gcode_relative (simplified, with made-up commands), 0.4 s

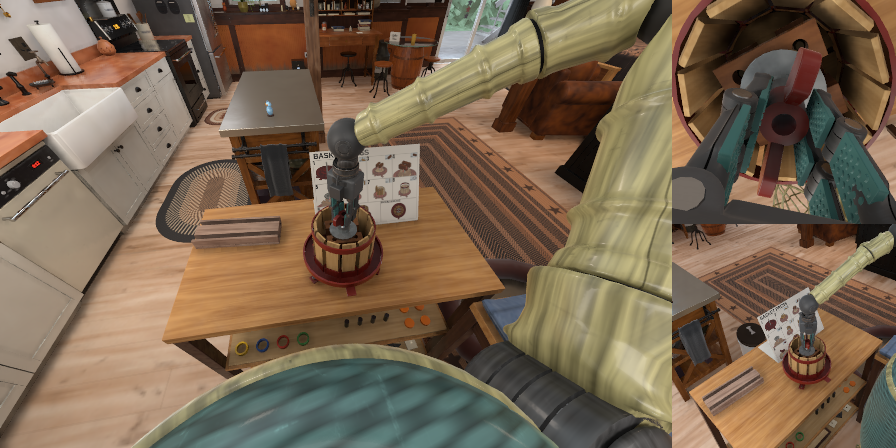R 584 -214 229, 1 0 -100, -80 -60 -1, 29. Base. Camera 126 -28 706, 65 -23 -72, -33 -94 0

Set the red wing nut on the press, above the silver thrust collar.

G91 G1 X-0.3 Y-0.9 Z-0.5 A-0.5 B0.2 C-0.2 S69.3
